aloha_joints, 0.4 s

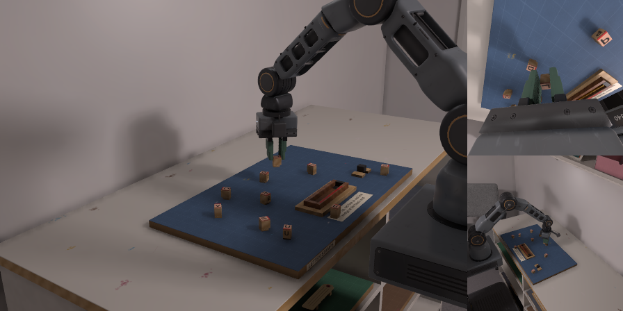R joints 11 39 93 1 48 36, 553 -93 93, 1 0 -100, -74 -68 -1, 19. Torso joints 493. Base. Camera -130 997 546, 57 -75 -33, -81 -59 -3
[0.189, 0.677, 1.622, 0.009, 0.830, 0.633, 0.20, 0.493, 0.000, 0.000, 0.000]

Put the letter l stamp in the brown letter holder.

[0.125, 0.436, 2.049, 0.010, 0.655, 1.132, 0.00, 0.493, 0.000, 0.000, 0.000]
